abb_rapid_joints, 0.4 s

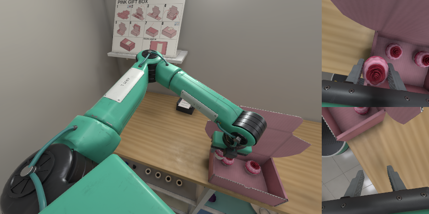R joints 84 57 -76 104 94 -92 -44, 579 -291 163, 2 15 -99, 100 2 2, 51. L joints 103 21 -103 119 -97 85 -61, 480 34 129, 24 10 -97, 37 -93 -1, 49. Torso joints 629. Base. Head 39 38. Camera 123 53 572, 60 50 -62, 63 -77 0
T_ROB_R: MoveAbsJ [83.8,56.7,-75.5,103.9,93.8,-92.4,-44.0], vmax, fine, tool0;
T_ROB_R: g_MoveTo 50.5;
T_ROB_L: MoveAbsJ [103.1,21.2,-102.9,119.1,-96.5,84.6,-60.5], vmax, fine, tool0;
T_ROB_L: g_MoveTo 48.8;
Set_torso [629.4];
Set_base [0.0,0.0,0.0];
Set_head [39.4,38.4];

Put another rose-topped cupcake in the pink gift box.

T_ROB_R: MoveAbsJ [83.9,56.7,-75.5,104.0,94.0,-92.5,-43.9], vmax, fine, tool0;
T_ROB_L: MoveAbsJ [101.3,6.1,-101.4,104.1,-95.0,84.2,-61.9], vmax, fine, tool0;
T_ROB_L: g_MoveTo 48.2;
Set_torso [628.0];
Set_base [0.1,0.1,0.0];
Set_head [39.3,38.5];
